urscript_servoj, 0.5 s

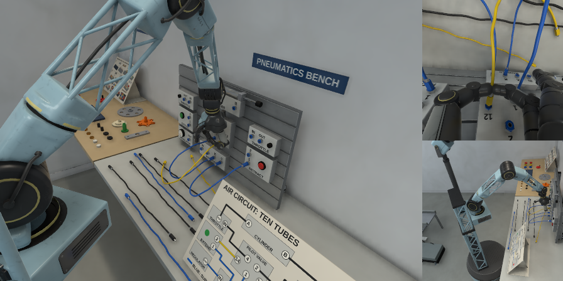R joints 37 42 27 104 -36 28 -48, 758 -207 195, 23 -5 -97, 48 87 7, 0, tips 0 -11 158, 30 92 177, 0 7 160, -30 92 177. Torso joints 602. Base. Camera -202 -471 769, 84 25 -49, 31 -95 5
servoj([0.6444, 0.7337, 0.4682, 1.8078, -0.6295, 0.4905, -0.8445])
rq_move(255)
set_thumb([0.000, -0.011, 0.158])
set_index([0.030, 0.092, 0.177])
set_middle([0.000, 0.007, 0.160])
set_ring([-0.030, 0.092, 0.177])
set_torso([0.602])
set_base([0.000, 0.000, 0.0000])

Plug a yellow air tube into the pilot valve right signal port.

servoj([0.6609, 0.7442, 0.4853, 1.7674, -0.6156, 0.5247, -0.8751])
set_thumb([0.000, -0.004, 0.154])
set_index([0.030, 0.100, 0.173])
set_middle([0.000, -0.005, 0.153])
set_ring([-0.030, 0.100, 0.173])
set_base([0.000, 0.000, -0.0002])
